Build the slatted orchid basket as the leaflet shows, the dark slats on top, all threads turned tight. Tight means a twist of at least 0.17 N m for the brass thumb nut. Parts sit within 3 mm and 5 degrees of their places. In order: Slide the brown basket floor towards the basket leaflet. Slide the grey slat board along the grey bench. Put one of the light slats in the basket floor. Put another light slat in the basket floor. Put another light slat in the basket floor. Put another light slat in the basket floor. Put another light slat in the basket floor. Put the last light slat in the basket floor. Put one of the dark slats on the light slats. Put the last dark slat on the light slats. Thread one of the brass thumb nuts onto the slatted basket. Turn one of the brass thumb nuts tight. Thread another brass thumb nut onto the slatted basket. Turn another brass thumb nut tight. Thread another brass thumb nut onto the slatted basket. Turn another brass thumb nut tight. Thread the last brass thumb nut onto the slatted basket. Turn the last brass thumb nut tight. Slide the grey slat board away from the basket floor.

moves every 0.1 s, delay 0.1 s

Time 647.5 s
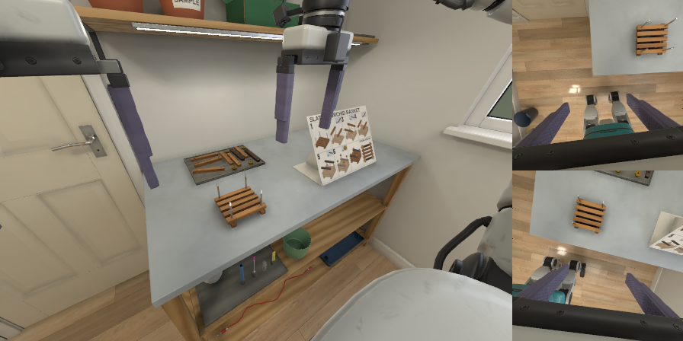C533 R527539337500600500581500559128e588495301 L451541284500600500581500559128e415488220 E464532

hold
R500497500 L500497500
R500491500e500491500 L500491500e500491500
R500483500e500482500 L500483500e500482500
R500477500e500478500 L500477500e500478500
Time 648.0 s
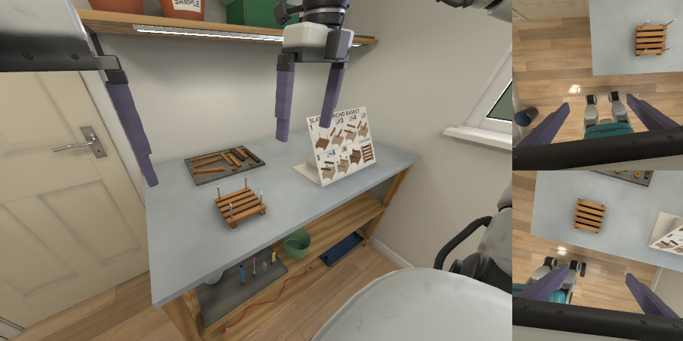C533 R527539337500600499581500559128e588496301 L451540284500600500581500559128e416490220 E464532

R500475500e499478499 L500475500e501478500
R500477500e499478499 L500477500e501479500
R500479500e500479500 L500479500e500480500
R500480500e500480500 L500480500e500480500
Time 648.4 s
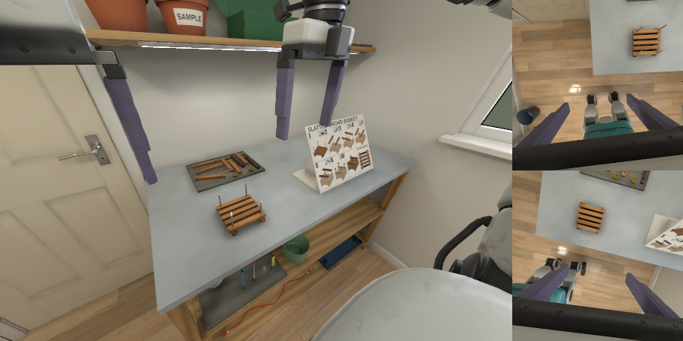C533 R527538337500600500581500559128e587496300 L451539284500600500581500559128e416489220 E464532

R500483500e501481501 L500483500e499481500
R500490500e502486501 L500491500e498485500
hold
hold
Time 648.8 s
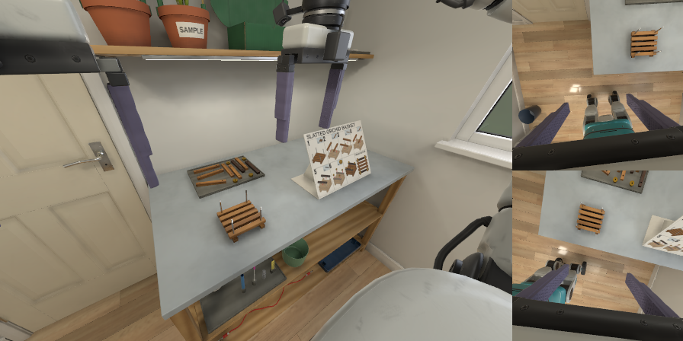C533 R527539337500600500581500559128e588495301 L451541284500600500581500559128e415489220 E464532

hold
hold
hold
R500500500 B500500496
B500500485
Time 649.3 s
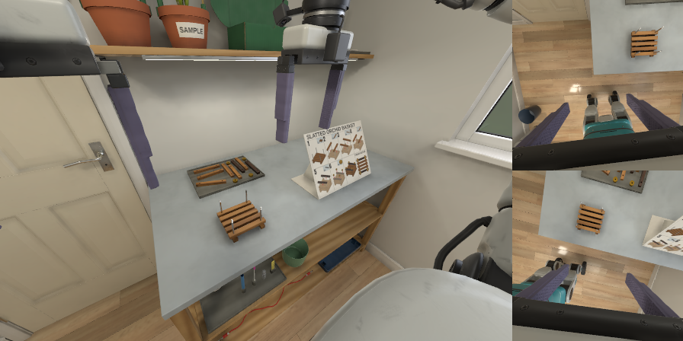C533 R527539337500600500581500559128e588495301 L451541284500600500581500559128e415488220 E464532

B500500470
R502500500 B500500455
L502499501 B500500444
B500500436
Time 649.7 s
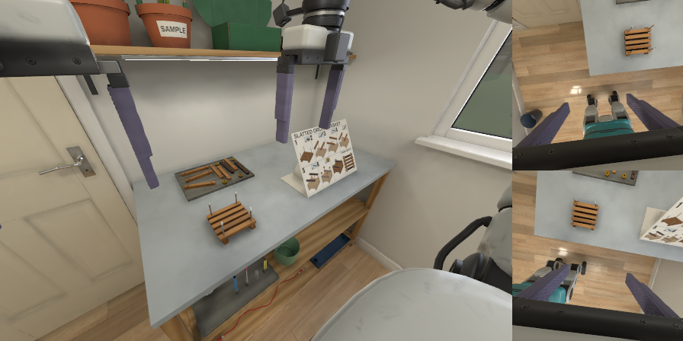C533 R527539337500600500581500559128e588495301 L451541284500600500581500559128e415488220 E464532

R501500500 L501500500 B500500430
B500500428
B500500430
B500500435
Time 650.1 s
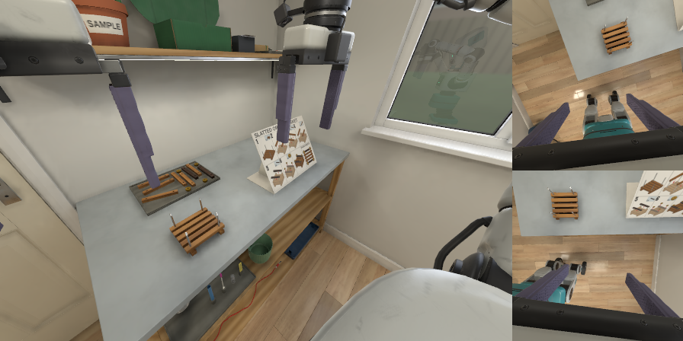C533 R527539337500600500581500559128e588495301 L451540285500600500581500559128e416488220 E464532

B500500443
B500500454
B500500467
R499500500 B500500481
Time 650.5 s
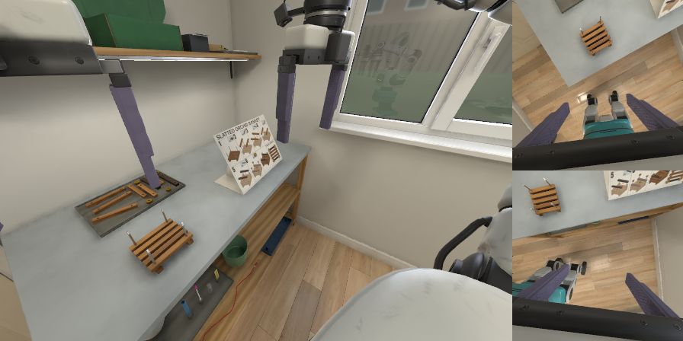C533 R527539337500600500581500559128e588495301 L451540285500600500581500559128e415488220 E464532

R498500500 L499500499 B501500492
L498500499 B504500490
B509500478
B514500464
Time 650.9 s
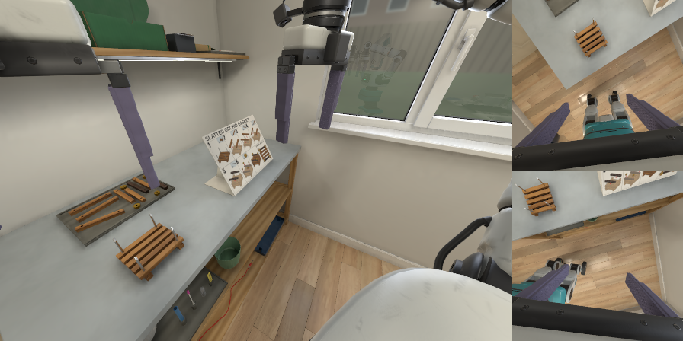C533 R527539337500600500581500559128e588495301 L451540284500600500581500559128e415488221 E464532

L501500502 B519499453
R501500501 L501500502 B523499444
R501500500 B526498436
B528498430
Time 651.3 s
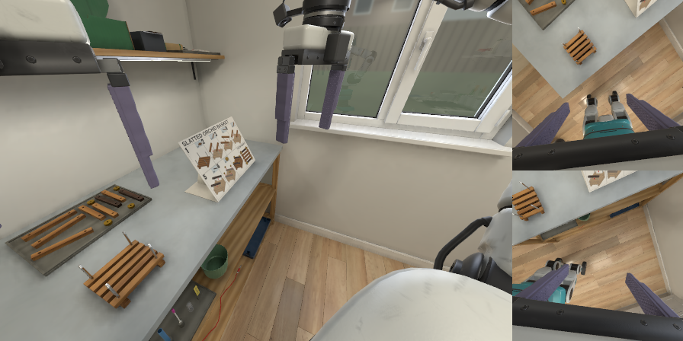C533 R527539337500600500581500559128e588495301 L451540285500600500581500559128e415488220 E464532

B529498426
B529498424
B529498425
R501500500 L501500500 B529498428
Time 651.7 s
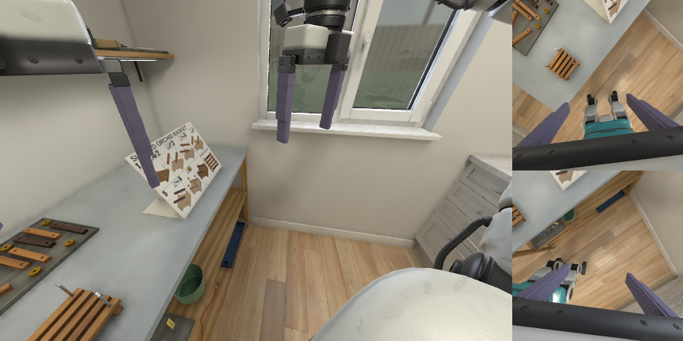C533 R527539337500600500581500559128e588495301 L451540285500600500581500559128e416488220 E464532

B527498433
R500500500 B523499441
L500500499 B519499450
B516499460
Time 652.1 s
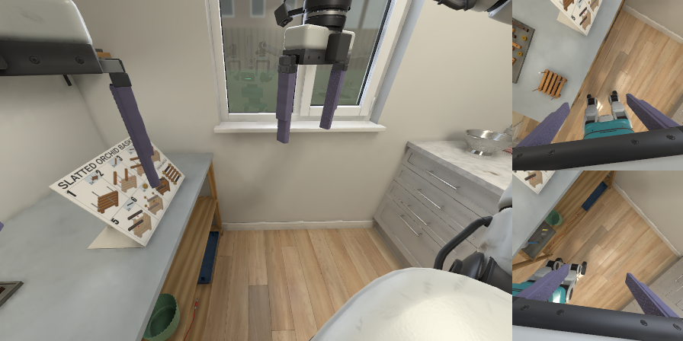C533 R527540337500600499581500559128e589495300 L451540285500600500581500559128e416488220 E464532

B511500472
R499500500 B506500485
R498499499 L499499498
R499499499
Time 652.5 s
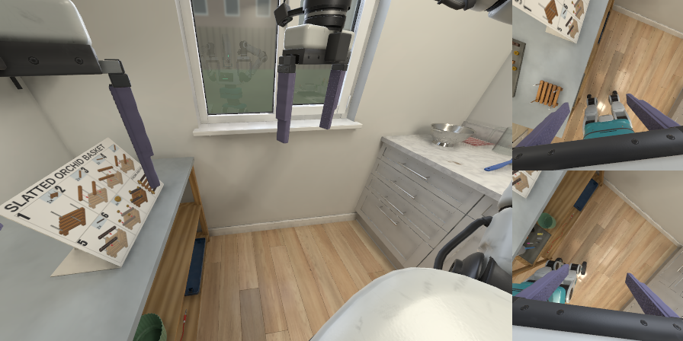C533 R527539337500600499581500559128e588495300 L451541285500600500581500559128e416488220 E464532

hold
hold
hold
E505501
E523502
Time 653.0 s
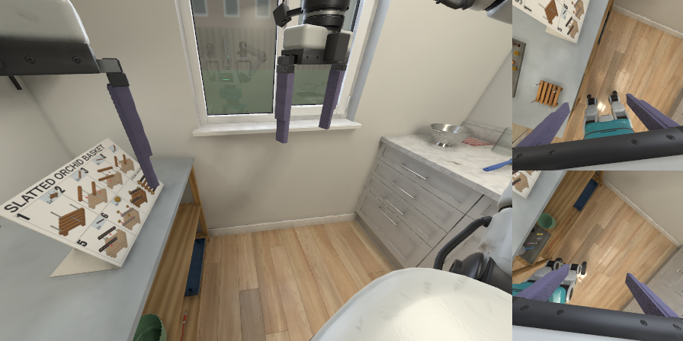C533 R527539337500600500581500559128e588495301 L451540284500600500581500559128e415488220 E464532

E552505
E584508
E614511
E637513
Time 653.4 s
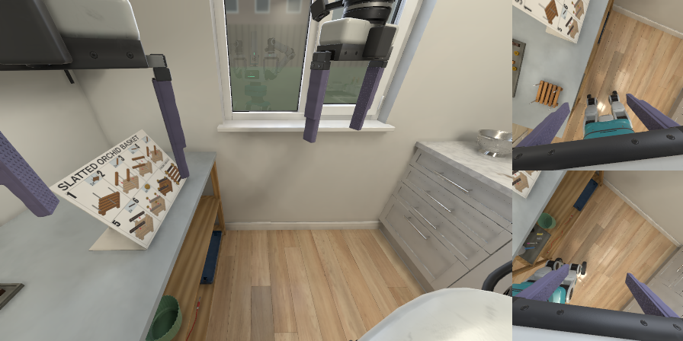C534 R546539330500600500590500543128e600495284 L462540292500600500590500543128e416488235 E474533

E651514
E655515
E649514
E633513
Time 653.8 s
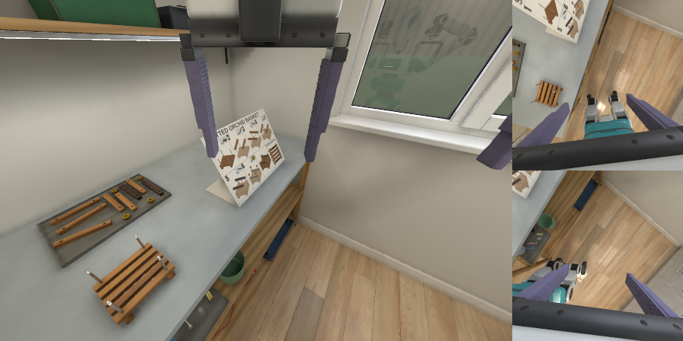C538 R598537283500600500598500483128e615493214 L508538301500600500598500482128e437487282 E510537

E609511
E577508
E544504
hold
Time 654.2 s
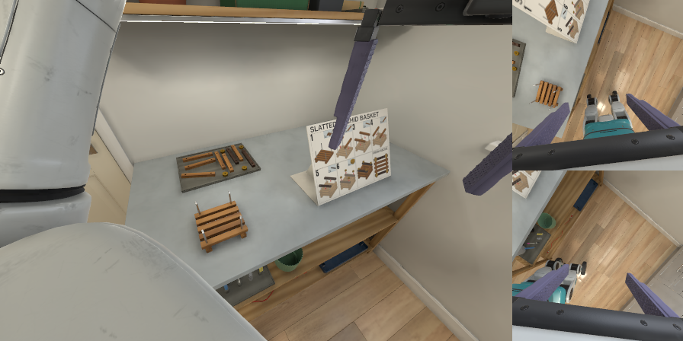C541 R614536227500600500577500436128e594492159 L544537287500600500577500436128e472485306 E539540

hold
hold
hold
hold
hold
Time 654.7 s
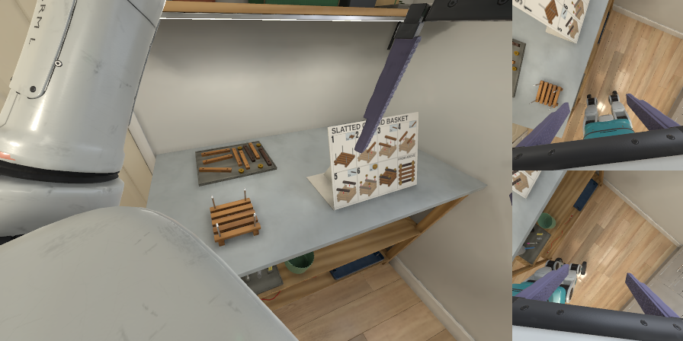C541 R613536219500600500572500431128e589492152 L548537284500600500572500431128e478485307 E543540

L494508506500502500500
L487517513500504500500
L478528522500505500500
L472535527500507500500
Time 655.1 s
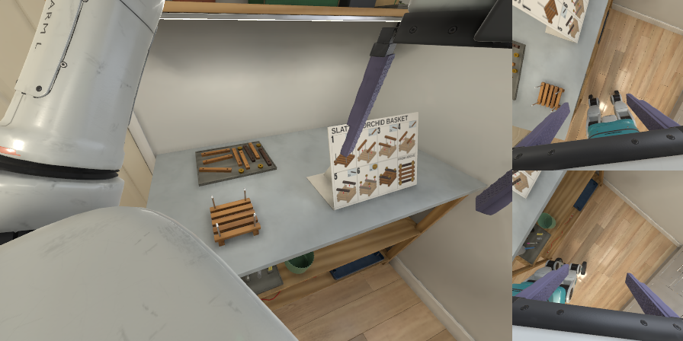C541 R613536219500600500572500431128e589492152 L544542288500600500570500428128e475487311 E543540

L469539530500508500500e467518528
L469540531500508500500e466520525
L468541531500509501500e466524524
L468541532500509501500e466527522
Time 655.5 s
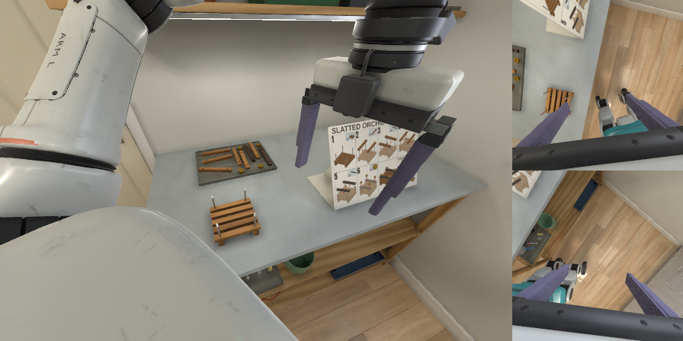C541 R614536219500600500572500431128e589492152 L531560301500600500560500420128e461495323 E543540

L468541532500508500500e465528519
L468541531500508500500e465529516
L468541531501509500500e465529512
L468541531501509501500
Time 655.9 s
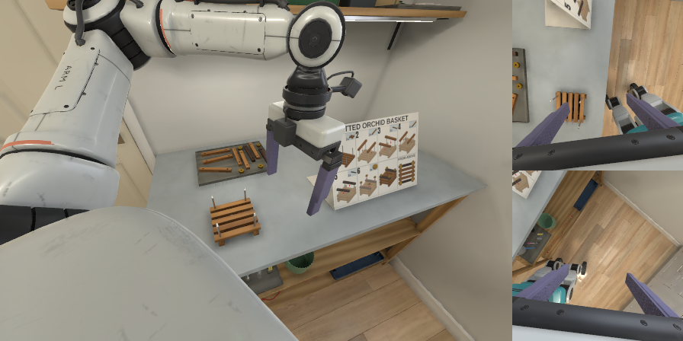C541 R613536219500600500573500431128e589492152 L517578315500600499549499413128e445508332 E543540

L469541531500508501500
L469540531500508500500
L470538530501508500500
L473535527501507500500
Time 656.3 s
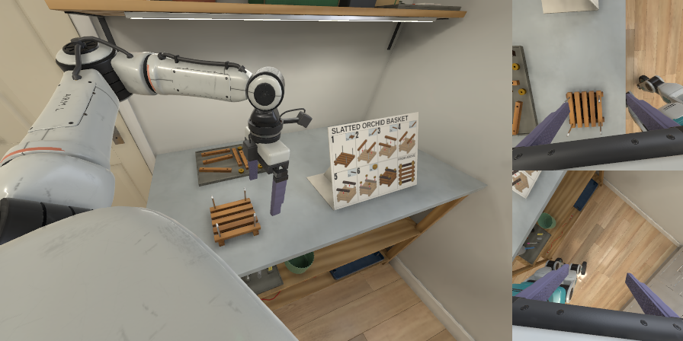C541 R613536219500600500572500431128e589492152 L503596329500600499537499407128e430522335 E543540

L479526520501505500500
L486516514501504501500
L494508507
L499503502500500500500e500497499
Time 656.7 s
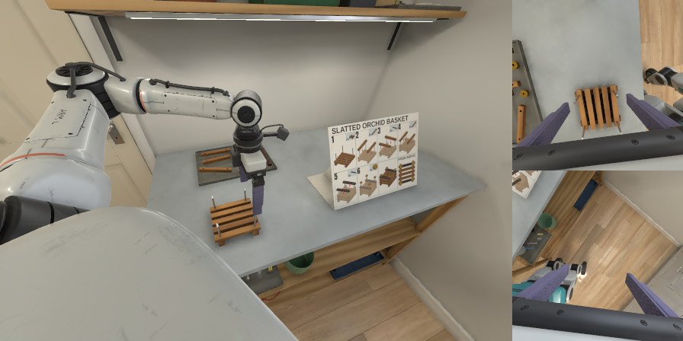C541 R614536219500600500572500431128e589492152 L495606337500600500530500405128e421530334 E543540

hold
hold
hold
hold
L499511501
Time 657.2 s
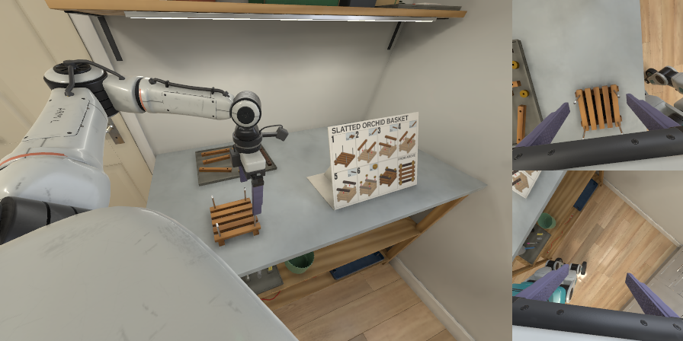C541 R613536219500600500572500431128e589492152 L495606337500600500530500405128e421529334 E543540

L499524502
L499534502e504515504
L500537501
L500532500
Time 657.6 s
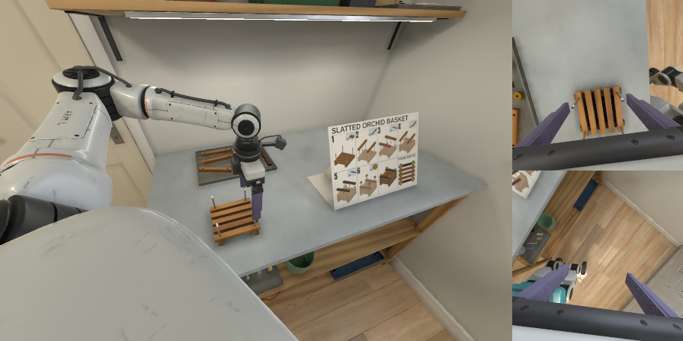C541 R613536219500600500573500431128e589492152 L495615337500600500530500405128e422533335 E543540

L500523500
L500513500
hold
hold
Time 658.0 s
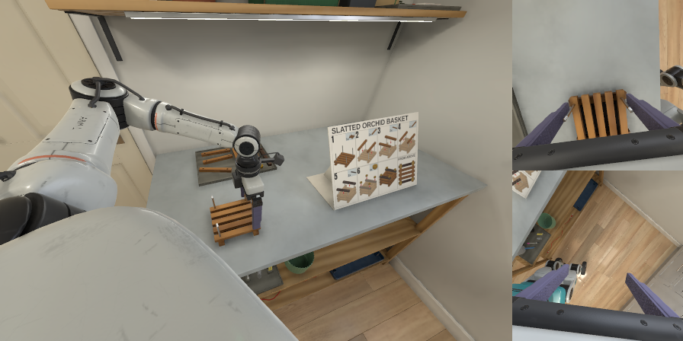C541 R613536219500600500572500431128e589492152 L495626337500600500530500405128e423536336 E543540

L500500500500500500460
L500500500500500500460
L500500500500500500460
hold
L500500500500500500460
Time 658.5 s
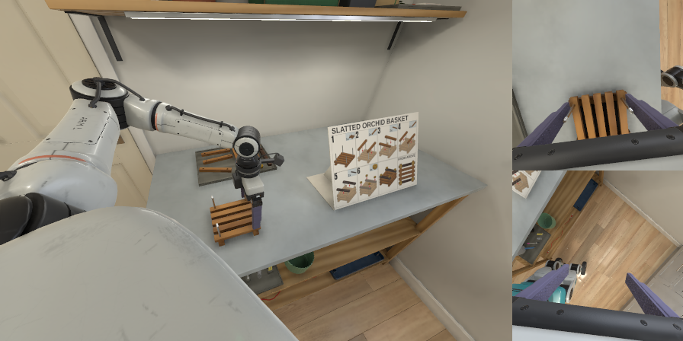C541 R613536219500600500572500431128e589492152 L495626337500600500530500405118e423536336 E543540

L500500500500500500490
L500500500500500500490
L500500500500500500490
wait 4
L508500500
L517500501500499500500
L527500502
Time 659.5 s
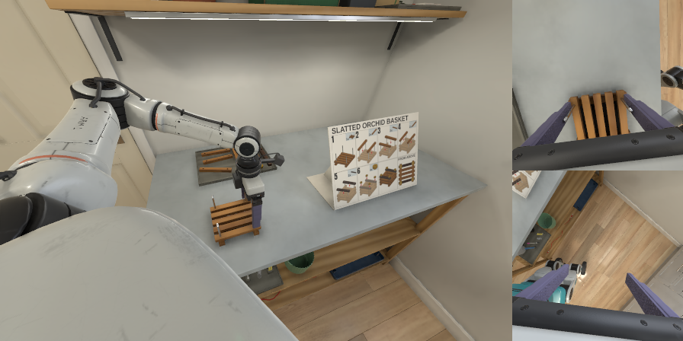C541 R614536219500600500572500431128e589492152 L496626338500600500531500405118e425536336 E543540

L533500502500498500500
L536500502500497500500
L537500503
L538500503500498500500e541494504
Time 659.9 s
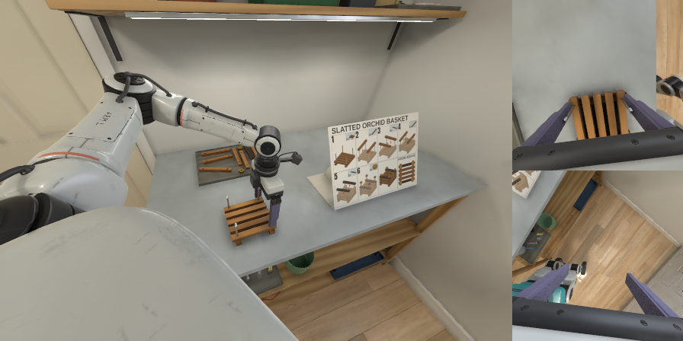C541 R613536219500600500572500431128e589492152 L509626338500600500534500406118e438534340 E543540

L538500503500498500500e539496502
L535500503501498500500
L530500502500498500500
L522500502500498500500
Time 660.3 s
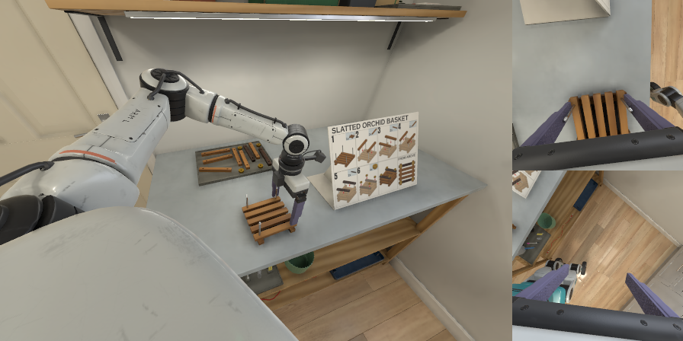C541 R613536219500600500572500431128e589492152 L526626339500600500536500407118e455533341 E543540

L515500501501499500510
L508500501
L503500500500500500500
hold
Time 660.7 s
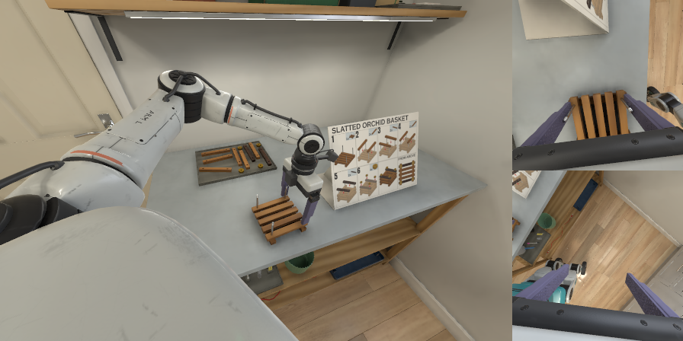C541 R613536219500600500572500431128e589492152 L533626340500600500538500407118e462534340 E543540

hold
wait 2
L499500501
hold
L499500501
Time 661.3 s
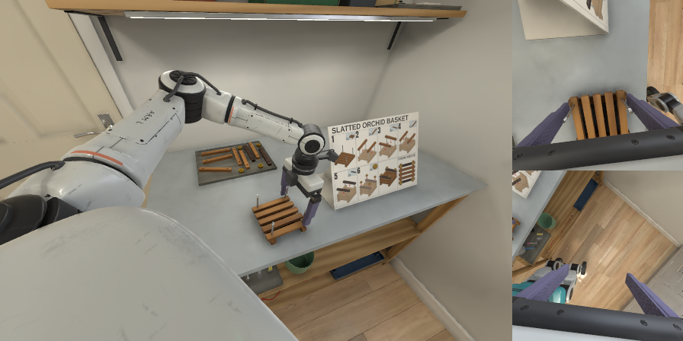C541 R613536219500600500572500431128e589492152 L533626340500600500538500408128e462534340 E543540

hold
hold
hold
L500489500
L500476500
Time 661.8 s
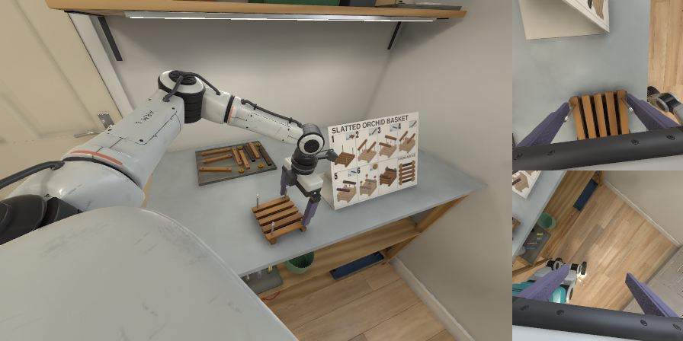C541 R613536219500600500572500431128e589492152 L533626340500600500538500408128e462534340 E543540

L500462500e493483498
L499456500e492480497
L493461503e489482497
L484472508500500500460
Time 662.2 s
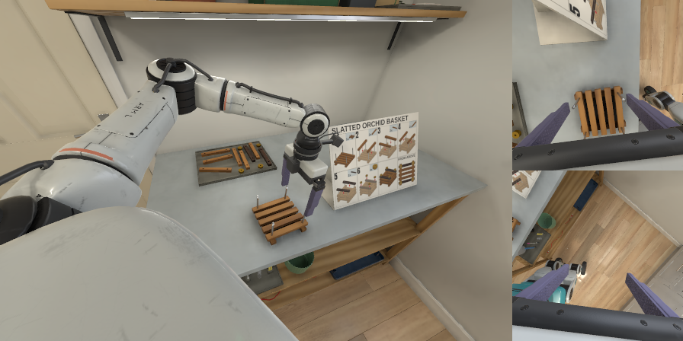C541 R613536219500600500573500431128e589492152 L533612340500600500538500408128e459528340 E543540

L470484516500501500460
L457494523500502500460
L450499527
L448500528500501501460e455507494
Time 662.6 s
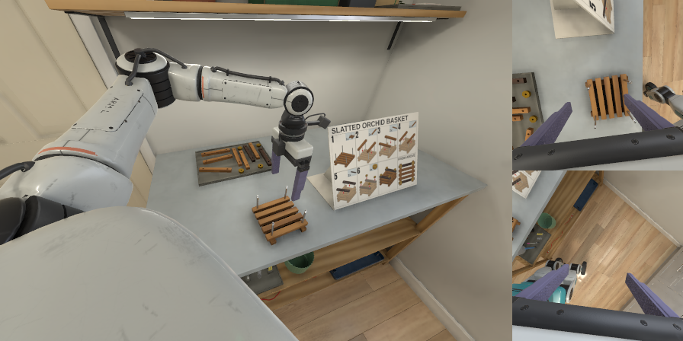C541 R613536219499600500572500431128e589492152 L520603347501600501537500407107e446526339 E543540

L447500528500502501460e457507491
L448500528500502501460e458510489
L447500528500501501473e462512488
L447500528500501501500
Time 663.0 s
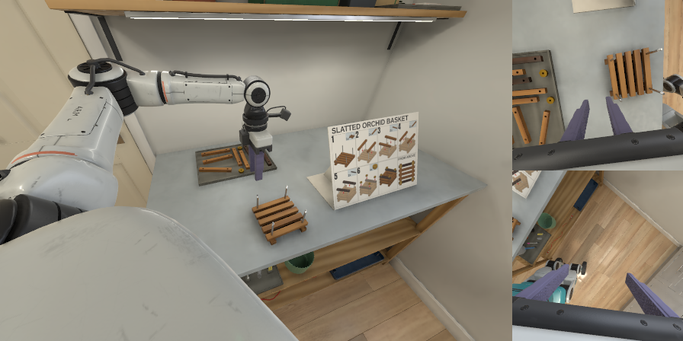C541 R613536219499600500572500431128e589492152 L498603359501600500534500406028e426530336 E543540

L448500527500502501500
L448500528
L450500527500501500500
L454501525500502500500
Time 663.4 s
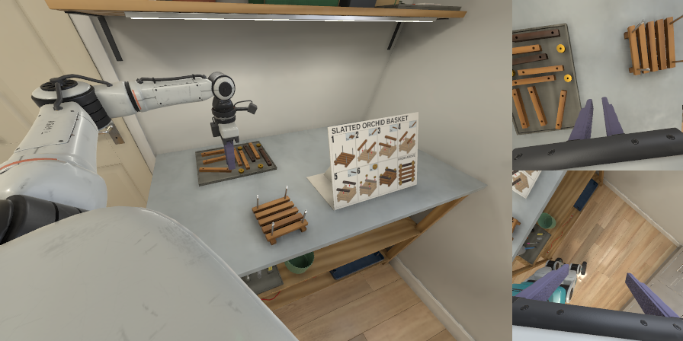C541 R613536219500600500572500431128e589492152 L475603372500600500532500405021e412536330 E543540

L463508519
L475517514
L487529508501500501500
L495537503
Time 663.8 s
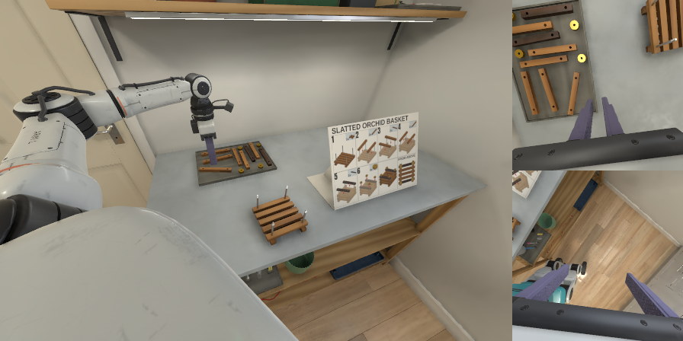C541 R614536219500600500572500431128e589492152 L458607380501600499531499405021e406540327 E543540

L499533501
L500523500
L501512500
L501504500
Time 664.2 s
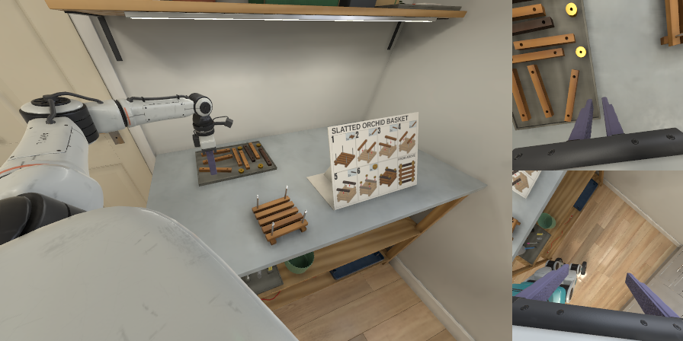C541 R613536219500600500572500431128e589492152 L457620381500600500531500405021e406542327 E543540

L500501500
hold
hold
hold
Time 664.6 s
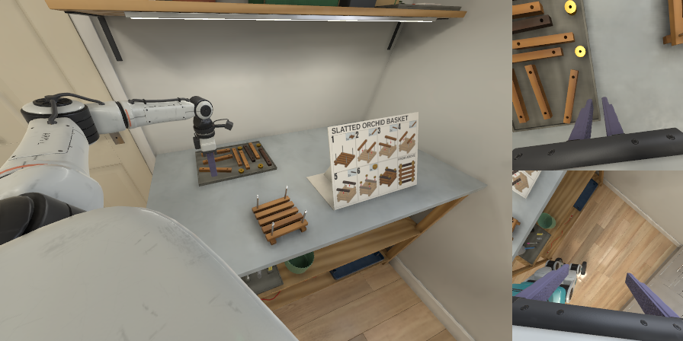C541 R613536219500600500572500431128e589492152 L457622381500600500531500405021e406542327 E543540

hold
hold
L501499499
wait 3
L500513500
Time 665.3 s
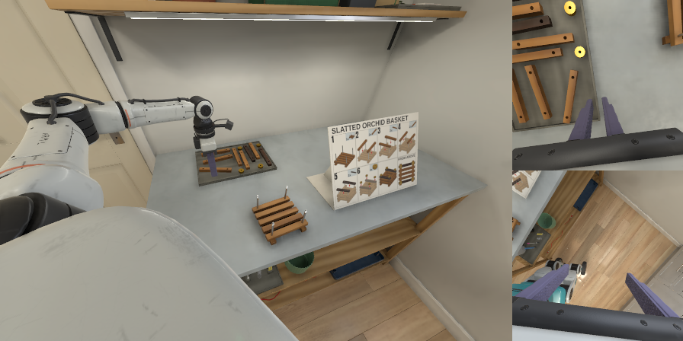C541 R613536219500600500572500431128e589492152 L457621381500600500531500405021e406542327 E543540

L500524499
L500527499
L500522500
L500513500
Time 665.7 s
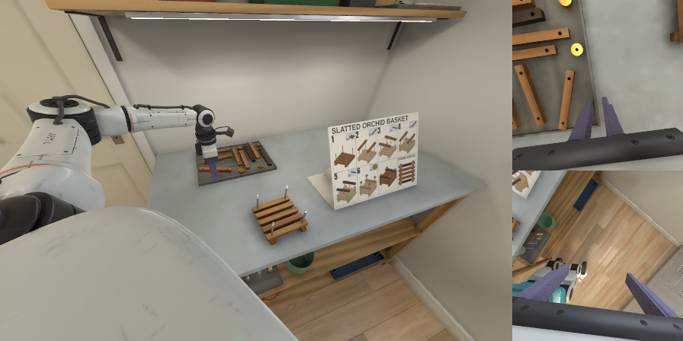C541 R613536219500600500572500431128e589492152 L457629381500600500531500405021e407543328 E543540

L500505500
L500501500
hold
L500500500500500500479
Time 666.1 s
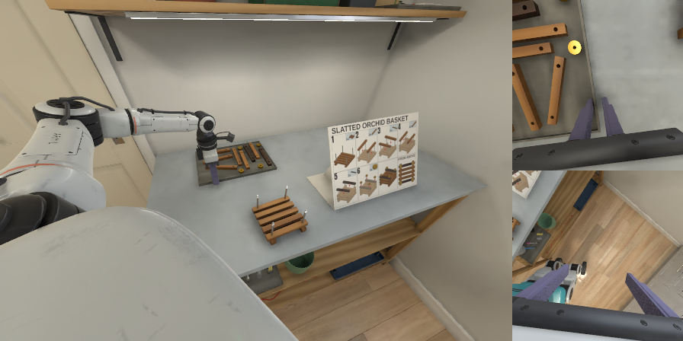C541 R613536219500600500572500431128e589492152 L457633381500600500531500405021e408543328 E543540

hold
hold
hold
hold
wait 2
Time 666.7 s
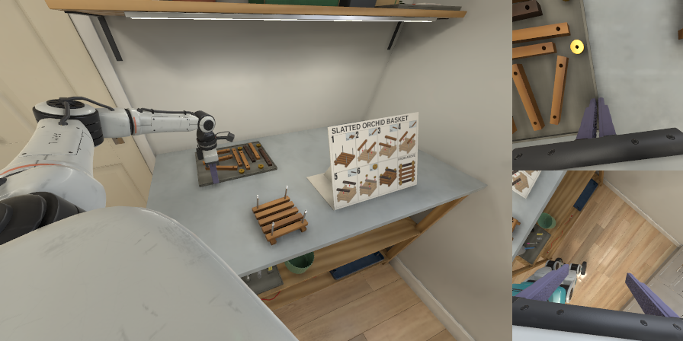C541 R613536219500600500572500431128e589492152 L457633381500600500531500405006e408543328 E543540

hold
L497500492
L494500483
L490500474
L487500470
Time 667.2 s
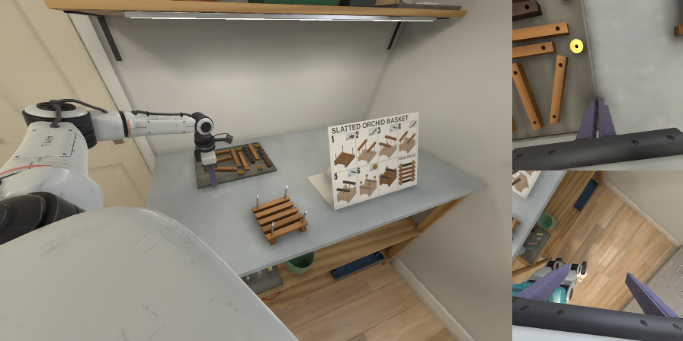C541 R613536219500600500572500431128e589492152 L456633377500600501531501405006e405544326 E543540

L486500467
L486500465
L486500465
L485500465e479510473
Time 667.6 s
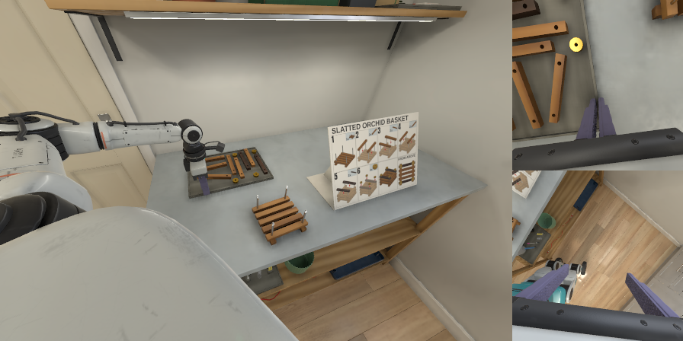C541 R613536219500600500572500431128e589492152 L450633363500600501531501405006e395547317 E543540

L486500466e479511471
L486500465e482512471
L486500465
L486500466
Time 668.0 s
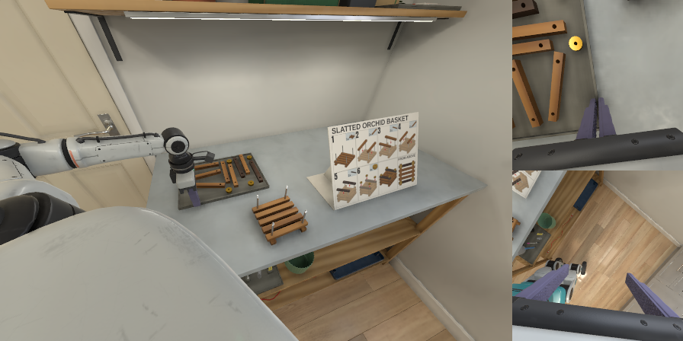C541 R613536219500600500572500431128e589492152 L444633349500600501531501405006e386551305 E543540

L487499469
L489499473
L492500480
L494500486500501500515
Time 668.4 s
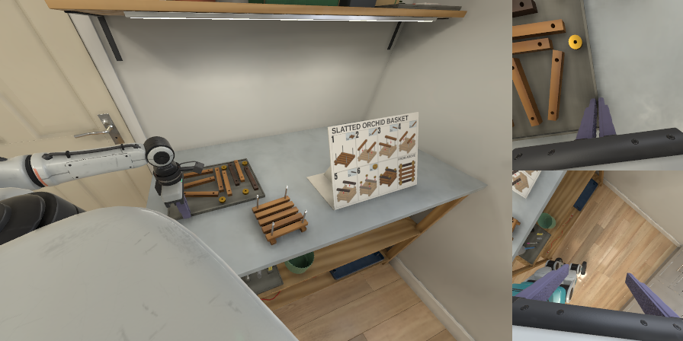C541 R613536219500600500572500431128e589492152 L439633337500600501531501405006e380553293 E543540

L497500492e498503492
hold
hold
hold
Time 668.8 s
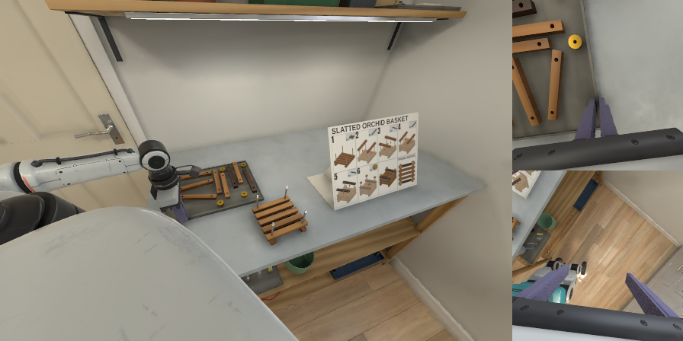C541 R613536219500600500573500431128e589492152 L438633334500600501530501405020e379554289 E543540

hold
hold
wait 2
L500490500500500500508
L499480501
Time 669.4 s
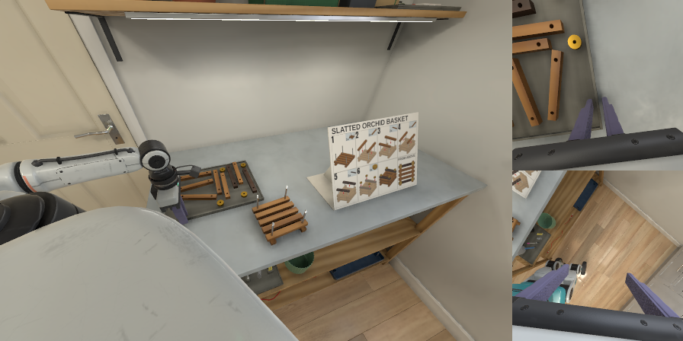C541 R613536219500600500572500431128e589492152 L438633334500600500530500405021e379554289 E543540

L498476508499504500500
L498477517499509500500e503500510
L496485529500514500500e506499517
L495494536500518500500e508499521
